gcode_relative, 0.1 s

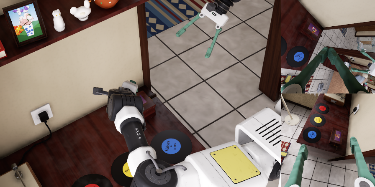R 663 114 1177, 0 72 -69, 88 33 34, 124. L 603 431 1169, 59 -50 -64, 23 -65 72, 0. Camera -370 935 2346, 59 -33 -74, -54 -84 -7

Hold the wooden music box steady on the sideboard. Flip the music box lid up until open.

T1 G91 G1 X12.1 Y3.9 Z-2.1 A2.3 B2.5 C-1.8 S124.0
T2 G91 G1 X5.5 Y-4.5 Z-0.2 A3.7 B-5.9 C-4.8 S0.0
